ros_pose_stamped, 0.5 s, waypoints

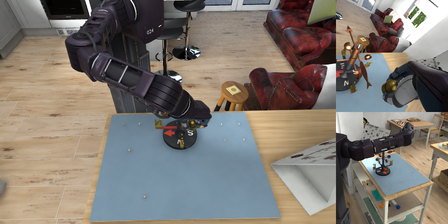R 545 -312 251, 1 -1 -100, 32 95 0, 19, tips 13 23 104, 20 56 105, 5 53 105, -9 36 47, -18 35 43. Base. Camera 732 -639 721, -43 51 -74, 77 64 -1
pose: {position: {x: 0.5453, y: -0.3118, z: 0.2515}, orientation: {x: 0.162, y: 0.987, z: -0.003, w: 0.006}}
gripper: {position: 0.0185}
thumb: {thumb_x: 0.0125, thumb_y: 0.0233, thumb_z: 0.1039}
index: {index_x: 0.0204, index_y: 0.0555, index_z: 0.1055}
middle: {middle_x: 0.0048, middle_y: 0.0533, middle_z: 0.1047}
ring: {ring_x: -0.0088, ring_y: 0.0357, ring_z: 0.0473}
little: {little_x: -0.0182, little_y: 0.0349, little_z: 0.0431}
base: {forward: 0.0000, left: 0.0000, turn_left: 0.000}

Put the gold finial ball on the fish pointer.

pose: {position: {x: 0.4569, y: -0.2376, z: 0.2735}, orientation: {x: -0.139, y: 0.990, z: 0.000, w: 0.000}}
gripper: {position: 0.0037}
thumb: {thumb_x: 0.0143, thumb_y: 0.0362, thumb_z: 0.1001}
index: {index_x: 0.0185, index_y: 0.0455, index_z: 0.1025}
middle: {middle_x: 0.0047, middle_y: 0.0483, middle_z: 0.1029}
ring: {ring_x: -0.0089, ring_y: 0.0356, ring_z: 0.0472}
little: {little_x: -0.0181, little_y: 0.0356, little_z: 0.0423}
